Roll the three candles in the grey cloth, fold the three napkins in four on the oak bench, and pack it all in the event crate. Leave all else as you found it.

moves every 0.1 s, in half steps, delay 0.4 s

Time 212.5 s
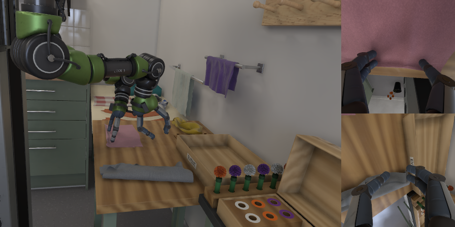C516 R498583475549587511586450510035t500474646i512526647m488525647e426519409 L448609527479598498523503403091t500555646i512446647m488447647e386516512

Lt500500499i500500499
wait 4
L498500499503502499500t500500501i500500501
L494500499
L492500498
L490502497500502500500
L488502496
L488500498
L488500498502502501500
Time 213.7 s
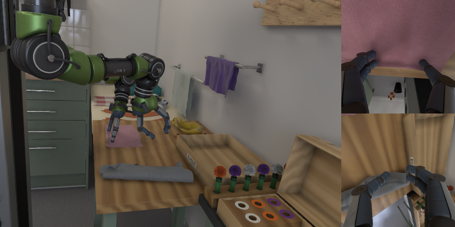C516 R498583475549587511586450510035t500474646i512526647m488525647e426519409 L448609527480598499522504402092t500555645i512446647m488447647e386516512

L490500497502504501500
L492500498
hold
hold
L498500499
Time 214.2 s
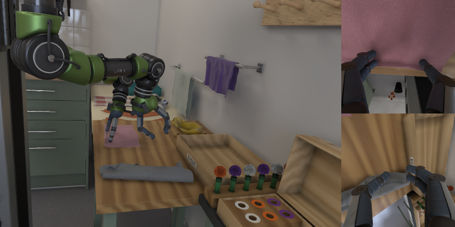C516 R498583475549587511586450510035t500474646i512526647m488525647e426519409 L446609526479598499521503402092t500556645i512446647m488447647e384516511

hold
Lt500499500
L498498499t500497500i500501500m500501500
L500492500t500493500i500505500m500505500
R498500499499500502500 L502484501499500497500t500487500i500510500m500509500
L504476502t500482500i500514500m500514500
R497500501498500504500 L504474505498498495500t500502500i500501500m500499500
R495502502497500505500 L506476506498500495500i500496500
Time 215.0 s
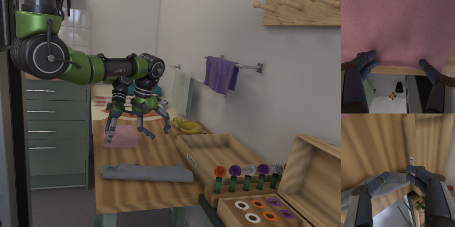C516 R498583475549587511586450510035t500474646i512526647m488525647e426519409 L446609526479598499520504402090t500554645i512446647m488447647e384516511

R493502505499500506500 L508484511499502493500t500508500i500496500m500495500
R493504510498500508500 L510494515504508493500
R492506514498500508500i500499500 L511502522506516492500t500497500i500501500m500501500
R491508516498500508500 L513506527507524490500t500491500i500506500m500506500
R490510519498500508500 L513506534509530491500t500496500i500504500m500504500
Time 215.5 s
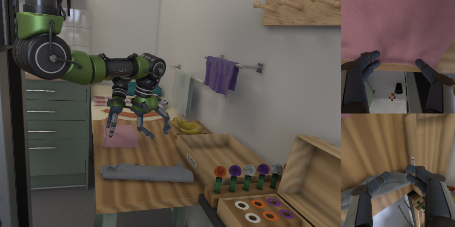C516 R498584475546588510587453511035t500474646i512526647m488525647e427519410 L447604527482598498520502402079t500548646i512453647m488452647e383515509

R488512523498500508500 L514508537509536491500t500498500i500502500m500502500
R486512526498498508500t500501500m500499500 L513508539512540491500t500493499i500506499m500506499
R485514528498498508500 L512508541512542491500t500498500i500501500m500501500
R485514528498498508500 L511506538511542492500t500493499i500505499m500505499
R484514530497498510500 L511504538508542493500t500501500i500501500m500502500
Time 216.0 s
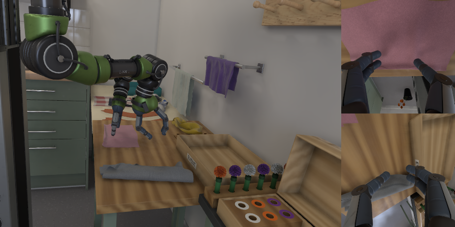C516 R496585479541591509590458511035t500474646i512525647m488525647e430519413 L450605533489599505505506400070t500543646i512456647m488455647e384516510

R482514529497498510500 L513502534507540495500t500498500m500501500
R481512531497498510500 L511500531505538496500t500501500i500502500m500502500
R477514531497498510500 L513500527504536497500t500498500i500501500
R476514532499498511500 L511500526503536499500t500493499i500506500m500506500
R473516533498498512500 L511500526503534499500t500499500i500501500m500501500
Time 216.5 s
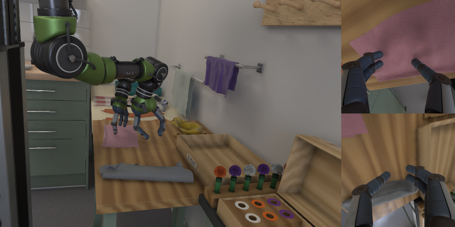C516 R493589485535593508592464514033t500474646i512525647m488524647e434519417 L453607542499599514474514404062t500539645i512460646m488460646e388517511

R472514535498498512500 L510498524501534498500t500494500i500505500m500505500
R469516536496498512500 L512498525501534498500t500499501m500503500
R469516536497498510500 L510498524501536498500t500496500
R469516536499498511500 L507500522503536499500t500491498i500507499m500507499
R470516534499498511500 L505498521503536499500t500498500i500501500m500501500
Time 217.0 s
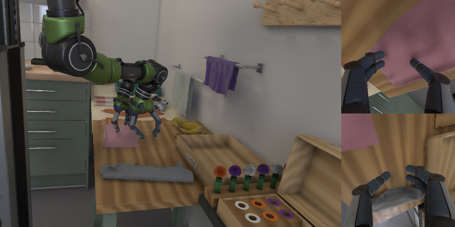C516 R488592492527596506595472516033t500474646i512525647m488524647e438518423 L456607548505599516449516415055t500535645i512463646m488463646e392517513

R470516531498498512500 L503498520500536500500t500495499i500505499m500505499
R472516531496498512500 L501496519499536502500t500503501i500502501m500502501
R470516531498496512500 L499496520498538504500t500498500i500502500m500502500
R469514533499496511500 L496494520497540505500t500493499i500505500m500505500
R468514530499496511500 L496492520494542506500t500500501i500500501m500501500
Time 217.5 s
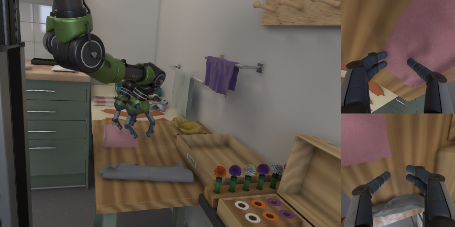C516 R481596500519598504596480517033t500474646i512525647m488524647e441517430 L458607553510598515429518432043t500528645i512469646m488468646e396518515

R466514529497498510500 L497490519494542508500t500496499i500505499m500505499
R470516527497498510500 L498490517494540508500t500501501i500502500m500502500
R473516524499498511500 L499490515494536508500t500497500i500503500m500502500
R479516518500498509500 L498492512494528508500t500493498i500505499m500505499
R485518510498498508500 L498496508494520508500t500499500i500501500m500500501
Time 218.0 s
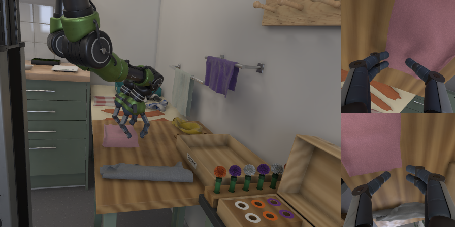C516 R475600507511599502597489520033t500474646i512525647m488524647e445514438 L458606558511599509411513456036t500526645i512472647m488472646e399518517

R491518504499498506500 L498500504496510507500t500503501m500500501
R497518501500500504500 L500506500498504508500
R499518497500500504500 L499514497499502506500
R499518497 L501518498
R500516500 L501518498500500504500
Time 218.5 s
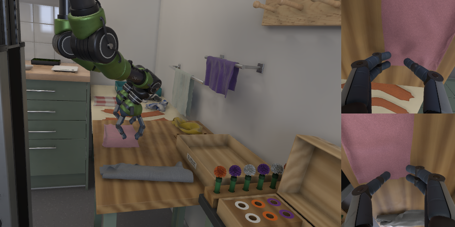C516 R470604512504600500598496522033t500474646i512525647m488524647e447511446 L458605561506600501403506477028t500521644i512477646m488476646e403519519

R498512499 L500514500
R499508497 L498510499
hold
hold
hold
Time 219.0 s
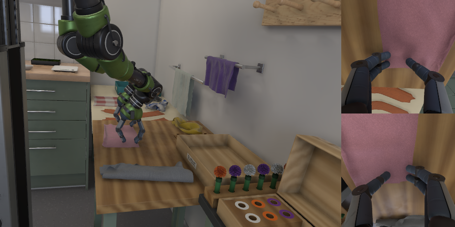C516 R469608512501600500598499522033t500474646i512525647m488524647e450509450 L458608561502600500402502478033t500525646i512476646m488475647e406519521

L499498497
hold
hold
L499498497
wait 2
R498500499
R498502499 L499502497
R498504499 L499504497
R499506497 L499506497
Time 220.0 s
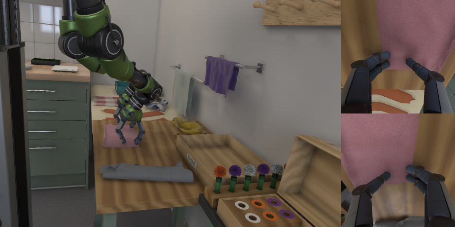C516 R470609512502600500598499522033t500474646i512525647m488524647e450509451 L458609561501600500402501478033t500525646i512476646m488475647e407519522

R499506497 L499506497
R499506497
hold
Rt500499500 L499504497
R499504497
R499504497500500500500
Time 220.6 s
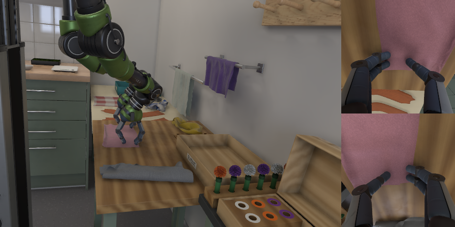C516 R469609512501600500598499522033t500475645i512525647m488524647e451508452 L458609561501600500402501478032t500525645i512476646m488475647e408519522

Lt500501501m500501500
Rm500501500
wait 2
Rt500501500i500498499m500498499 Lt500498499i500501500m500502499
Rt500504499i500496499m500495499 Lt500494499i500503500m500505499
Rt500508498i500493498m500493498 Lt500493498i500504499
Rt500508498m500494499 L498502499i500504499m500504499
Rt500509497i500493498m500493498 Lt500495499i500505499m500505499
Rt500505499i500496499m500496499 Lt500498500i500502500m500503500
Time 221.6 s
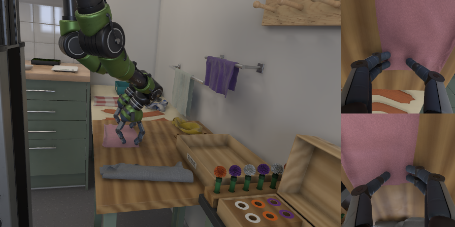C516 R470609512501600500597499522033t500474645i512524647m488524647e451508452 L458609561501600500402501478032t500525645i512476646m488476647e408519522

Rt500501500i500498500m500498500 L499502497t500500501m500501501
R497502496t500498502i500501501m500501501
Rt500497502 Lt500502501i500499501
R499504497t500496502i500502501m500502501
Lt500502501m500499500
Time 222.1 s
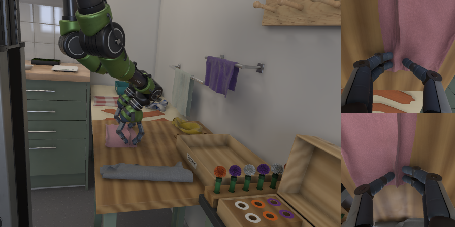C516 R470610512501600500598499522013t500485642i512516644m488515644e451508452 L458610561501600500402501478018t500518643i512481645m488483645e408519522

Ri500502501m500502501 L499504497
Rt500496502 Lm500498500
R497504496t500495502i500503501m500504501 Lt500503502i500498501m500497501
Rt500494502i500504501 Li500499501
R497502496m500505501
Ri500503502m500503502 Lt500503501m500499500
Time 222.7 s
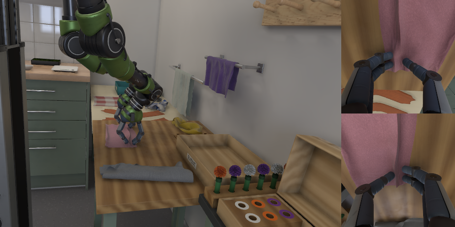C516 R470610512501600500597499522015t500484643i512517645m488516645e451508452 L458610561501600500402501478020t500518644i512481646m488482646e408519522

R497504496t500495503m500503502 L496504498
Rt500499501i500500501m500500501 Lt500502501i500501500m500501500
Rt500506499i500495499m500495499 L496502498
R497504496t500512496i500491497m500490497 Lt500499500i500502500
Ri500491497 L499504497t500494498i500506498m500505498
Rt500506498m500495498 Lt500490496i500509497m500509497
Rt500500501i500499501m500499501 Lt500491497m500507498
R498502499t500497502i500502501m500501501 Lt500495499i500504499
Rt500496503i500503502m500502502 L496500498t500500501i500500501m500500501
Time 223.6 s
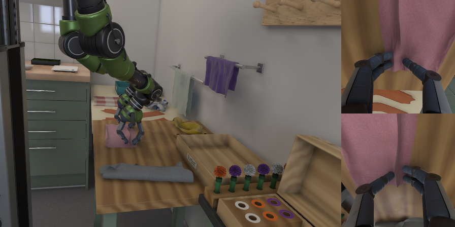C516 R470610512501600500598499522012t500486643i512515645m488515645e451508452 L458609561501600500402501478020t500518645i512481646m488481646e408519522

R499504497 L496502498t500503502
Rt500496502m500503501 Lt500504502i500498501m500498501
R499504497m500503501 Li500498501m500498501
Rt500496502 L498504499t500504502
hold
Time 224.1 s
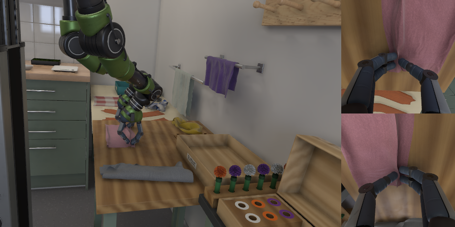C516 R470610512501600500598499522003t500491642i512511644m488510644e451508452 L458610561501600500402501478004t500509642i512489644m488488644e408519522

Rt500494502i500504501m500504501 Lt500506503i500497502m500497502
Rt500492503i500505502m500505502 Lt500507503i500495502m500496502
R497502496m500505502 Lt500507503m500496502
Rt500491503i500505502m500505502 L496504498t500508502i500495501m500496501
R497504496t500491502m500505501 Lt500509502i500495501m500495501
Rm500503501 L496504498t500508502i500497501m500496501
Lt500507502
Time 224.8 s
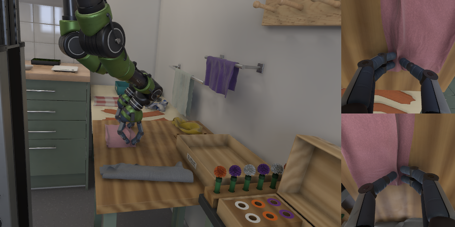C516 R470610512501600500598499522008t500488644i512514646m488513645e451508452 L458610561501600500402501478008t500512644i512487646m488487646e408519522

Rt500500501i500499500m500499500 Lt500501501i500501500m500501500
R497504496t500506498i500495498m500495498 L497504496t500493498i500506498m500506498
Rt500511496i500491497m500491497 Lt500487495i500511496m500511496
Rt500512495i500490496m500490496 L499502497t500486494i500511496m500512496
Rt500510496i500492497m500492497 Lt500490496i500508497
Rt500505499i500495499m500495499 L500500500t500494498i500505499m500505499
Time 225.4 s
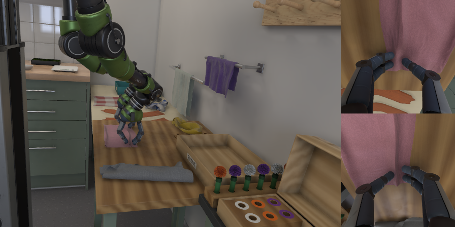C516 R470609512501600500598499522016t500483645i512516646m488516646e451508452 L458610561501600500402501478015t500516644i512483646m488484646e408519522

R499502497t500501500i500498500m500499500 L498502499t500497500i500503500m500503500
Rt500499501i500500501m500501501 L498502499t500499500i500502500m500502500
Rt500498502i500501501m500502501 L498504499t500501501i500500501m500500501
R499504497t500496503i500502502m500503502 Lt500502502i500499501m500499501
Ri500503502m500503502 Lt500503502i500498501m500498501
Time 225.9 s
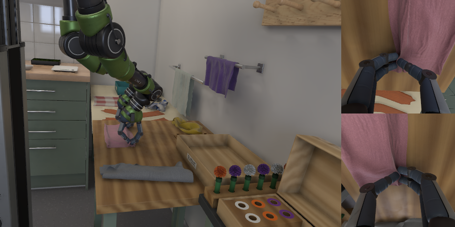C516 R470610512501600500598499522000t500494641i512507644m488507643e451508452 L458610561501600500402501478000t500506641i512492643m488492644e408519522

Rt500496502 Lt500504503i500497502m500497502
Rt500496502 Lt500504502
Rt500495503i500504502m500503502 L496504498t500505503i500497502m500496502
R497504496t500494503m500504502 L496504498t500504502m500497501
Rt500493503i500505502 Lt500500501i500500501m500500501
Rt500497501i500502501m500502501 Lt500496499i500504499m500504499
R497504496t500502499i500497499m500498499 Lt500492496i500507497m500508497
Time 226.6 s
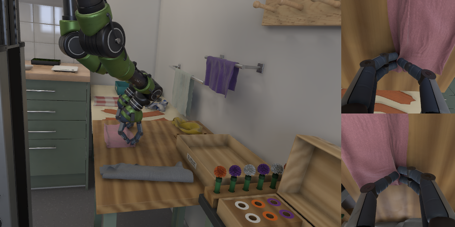C516 R470610512501600500598499522000t500493643i512508645m488508645e451508452 L458610561501600500402502478000t500507643i512491645m488491645e408519522

Rt500507497i500494498m500494498
Rt500508497i500493498m500493498 L499502497t500494497i500506498m500506498
Rt500510496i500492497m500492497 Lt500490496i500508497m500508497
Ri500492497m500492497 Li500509497m500509497
R497504496t500510495i500491497m500492497 L496504498t500489495
hold
Rt500510495
Ri500491496m500492497
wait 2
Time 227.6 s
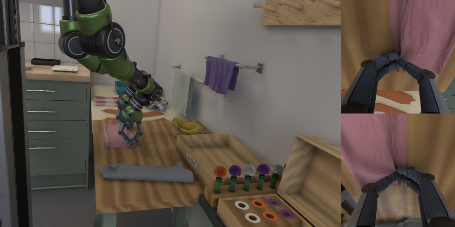C516 R470610512501600500598499522000t500495642i512506645m488506644e451508452 L458610561501600500402502478000t500506643i512492645m488493645e408519522

L498502499
hold
R497500496 L498500499
R497498496 L496496498
R497494496501502498500 L496492498m500509496
R497488496 L499488497501500498500
R496482498500500496500 L499482497502500496500i500510496
R498480499500500496500 L499480497
R499478497501500494500 L497478496501500494500t500489495
R500476496502500492500 L499476497502500492500m500510496
